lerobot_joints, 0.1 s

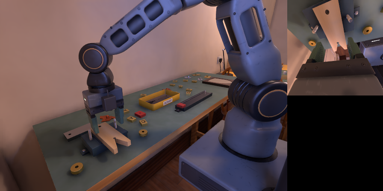R joints -50 18 105 0 57 -124, 336 334 92, 0 -1 -100, -10 -99 1, 66. Torso joints 435. Base. Camera -29 500 316, 71 -61 -35, -66 -75 -5
{"j1.pos": -50.4, "j2.pos": 18.5, "j3.pos": 104.7, "j4.pos": 0.0, "j5.pos": 57.2, "j6.pos": -123.8, "grip.pos": 70, "t1.pos": 434.9, "forward.pos": 0.0, "left.pos": 0.0, "turn_left.pos": 0.0}

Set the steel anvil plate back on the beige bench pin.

{"j1.pos": -47.0, "j2.pos": 23.8, "j3.pos": 96.3, "j4.pos": 0.1, "j5.pos": 60.3, "j6.pos": -106.7, "grip.pos": 70, "t1.pos": 434.9, "forward.pos": 0.0, "left.pos": 0.0, "turn_left.pos": 0.0}
